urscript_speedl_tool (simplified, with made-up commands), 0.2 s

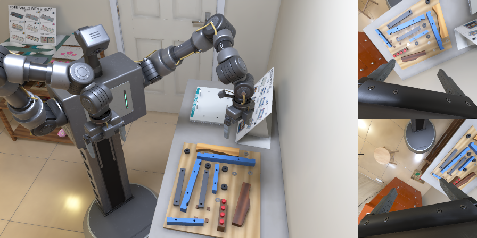R -254 787 731, 0 100 0, 77 0 63, 110. L 221 858 882, 0 100 0, 77 0 63, 110. Base. Camera 1282, -1 67 74, 100 1 0

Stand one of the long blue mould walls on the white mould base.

right: speedl(in_tool([0.000, 0.000, 0.000, 0.00, 0.00, 0.00]), a=5)
right: rq_move(0)
left: speedl(in_tool([0.034, -0.029, 0.081, 0.00, 0.00, 0.26]), a=5)
left: rq_move(93)
set_base([0.000, 0.000, 0.00])
